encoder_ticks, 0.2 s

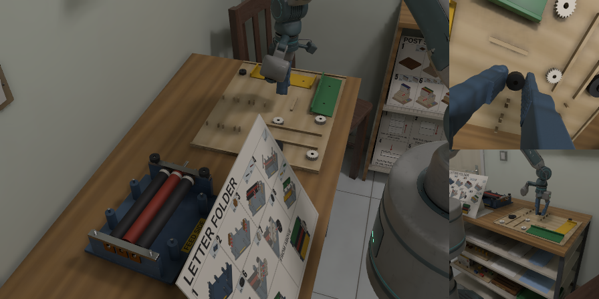R joints 41 49 91 4 43 -50, 493 -382 81, 0 6 -100, -11 99 6, 25. Torso joints 245. Base. Camera 228 718 816, 29 -70 -65, -93 -36 -3
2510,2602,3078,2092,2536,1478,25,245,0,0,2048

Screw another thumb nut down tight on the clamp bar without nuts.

2458,2558,3098,2080,2560,1409,12,245,0,0,2048
